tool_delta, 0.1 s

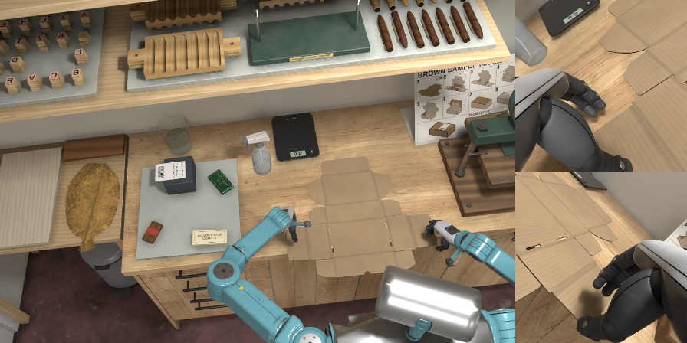R 466 1614 712, -14 99 8, -35 -13 93, 40, tips 15 19 124, 21 74 125, 4 75 125. L -3 1623 776, 22 96 -19, 8 -21 -97, 70, tips 15 -5 124, 21 -89 126, 4 -89 126. Base. Camera 1676, -7 84 53, 100 8 0

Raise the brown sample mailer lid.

R547524496495499485501t500500500i500500500m500500500 L500500500500500500499t500501500i500500500m499500500 B500500500
